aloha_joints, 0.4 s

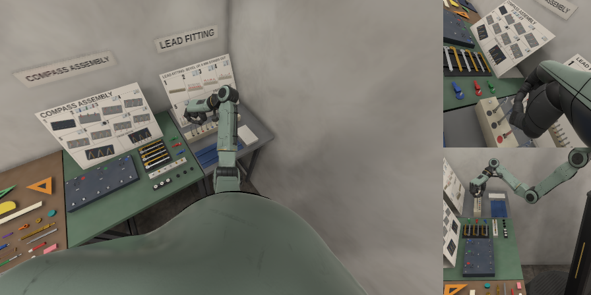R joints -13 34 87 49 -99 -55, 618 299 910, -2 23 -97, 7 97 23, 0, tips 22 47 127, 26 60 128, 8 53 80, -14 50 71. Torso joints 564. Base. Head 14 56. Camera 96 14 1532, 54 14 -83, 25 -97 0
[-0.224, 0.585, 1.525, 0.854, -1.730, -0.952, 0.00, 0.022, 0.047, 0.127, 0.026, 0.060, 0.128, 0.008, 0.053, 0.080, -0.014, 0.050, 0.071, 0.564, 0.000, 0.000, 0.000, 0.250, 0.980]

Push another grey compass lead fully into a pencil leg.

[-0.233, 0.580, 1.504, 0.846, -1.712, -0.965, 0.00, 0.023, 0.051, 0.127, 0.026, 0.060, 0.129, 0.008, 0.053, 0.085, -0.014, 0.049, 0.075, 0.563, 0.000, 0.000, 0.000, 0.250, 0.980]
